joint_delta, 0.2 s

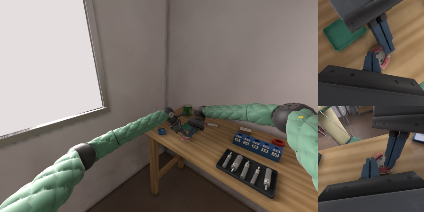R joints 96 31 -122 59 -20 94 -121, 884 -220 35, -58 58 -57, 71 71 0, 2. L joints 70 13 -70 74 81 -63 -40, 923 -190 29, 14 -60 -79, -98 0 -18, 1. Torso joints 562. Camera 158 -4 558, 92 -1 -39, -1 -100 0

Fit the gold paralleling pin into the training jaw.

R500500499500499499500498 L499498499497499501499499
